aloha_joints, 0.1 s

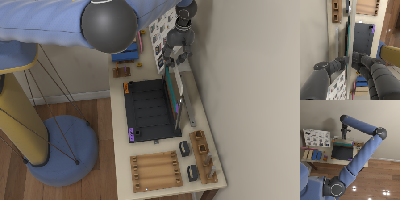R joints 117 42 -123 104 -74 19 -27, 747 -298 1206, -7 1 -100, -99 8 7, 1, tips 0 -12 176, 15 12 178, -15 12 178. Torso joints 900. Base. Camera 455 -1075 2066, 13 57 -81, 97 -22 0
[2.037, 0.733, -2.143, 1.818, -1.284, 0.329, -0.471, 0.01, 0.000, -0.012, 0.176, 0.015, 0.012, 0.178, -0.015, 0.012, 0.178, 0.900, 0.000, 0.000, 0.000]

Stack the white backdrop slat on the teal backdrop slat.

[2.029, 0.733, -2.144, 1.814, -1.282, 0.331, -0.475, 0.00, 0.000, 0.017, 0.159, 0.015, -0.011, 0.167, -0.015, -0.011, 0.167, 0.900, 0.000, 0.000, -0.001]
